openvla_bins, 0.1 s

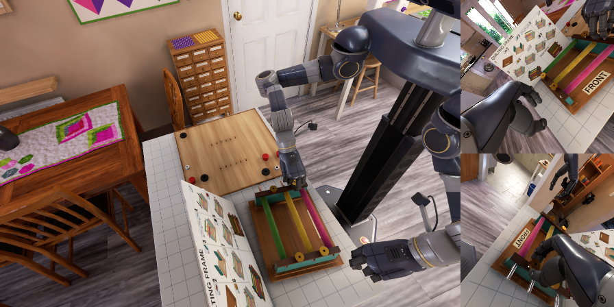R 233 102 830, 11 63 77, 25 73 -64, 19, tips 15 30 124, 23 63 126, 6 64 125, -10 43 56, -22 42 51. L 355 281 588, 10 64 76, 99 -6 -8, 32, tips 15 -23 124, 23 -70 125, 6 -70 125, -10 -40 66, -22 -39 60. Base. Camera 1715, -10 -64 -76

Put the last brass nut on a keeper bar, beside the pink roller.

128 129 128 127 129 127 9 128 128 128 128 128 128 128 128 128 128 128 128 128 128 128 128 128 128 128 128 128 85 128 128 128 128 128 128 128 128 128 128 128 128 128 128 128 128 128 128
